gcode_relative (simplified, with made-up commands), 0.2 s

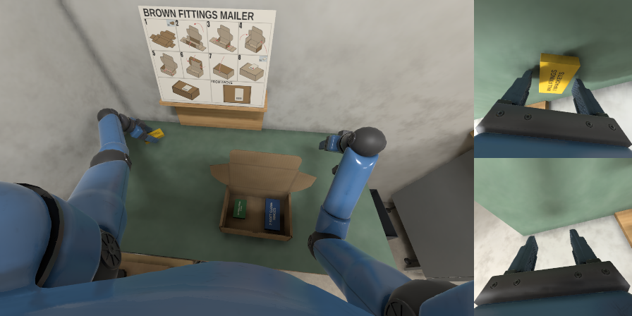R 566 -283 187, 58 -4 -82, 8 100 0, 60. L 665 537 22, 41 -30 -86, 71 70 10, 74. Base. Head 8 55. Camera 102 10 716, 57 8 -82, 14 -99 0

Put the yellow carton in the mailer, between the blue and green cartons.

T2 G91 G1 X0.0 Y0.0 Z0.0 A0.0 B0.0 C0.0 S42.2
